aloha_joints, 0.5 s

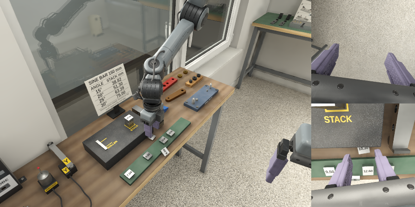R joints -13 11 7 79 -28 -64 -65, 304 -345 58, 0 -1 -100, -100 7 0, 46. L joints 20 -5 -20 85 8 -105 13, 516 87 318, 0 0 -100, 0 100 0, 94. Torso joints 786. Base. Camera 809 -60 667, -69 -37 -63, -47 89 -1
[0.340, -0.089, -0.353, 1.488, 0.137, -1.840, 0.229, 1.00, -0.230, 0.200, 0.125, 1.372, -0.493, -1.113, -1.127, 0.49, 0.786, 0.000, 0.000, 0.000]

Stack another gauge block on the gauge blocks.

[0.340, -0.089, -0.352, 1.488, 0.137, -1.840, 0.229, 1.00, -0.221, 0.197, 0.131, 1.347, -0.501, -1.098, -1.131, 0.49, 0.786, 0.000, 0.000, 0.000]
